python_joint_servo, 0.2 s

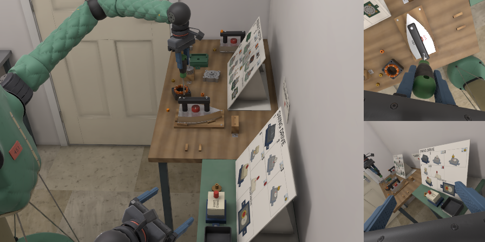R joints 29 56 13 110 -74 70 -8, 709 -487 317, 61 76 -22, 71 -65 -27, 110. L joints 120 52 -102 99 -70 96 4, 764 305 282, 3 -3 -100, -68 -73 1, 31. Torso joints 504. Base. Camera 756 -1247 1151, -1 80 -60, 100 -3 -5
right.servo_j([0.513, 0.982, 0.224, 1.919, -1.289, 1.227, -0.140])
right.gripper.move(0.110)
left.servo_j([2.094, 0.909, -1.782, 1.731, -1.226, 1.676, 0.066])
left.gripper.move(0.031)
torso.move(0.504)
base.move(0.000, 0.000, 0.000)

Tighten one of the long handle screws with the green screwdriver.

left.servo_j([2.049, 0.915, -1.730, 1.729, -1.233, 1.692, -0.395])
left.gripper.move(0.022)
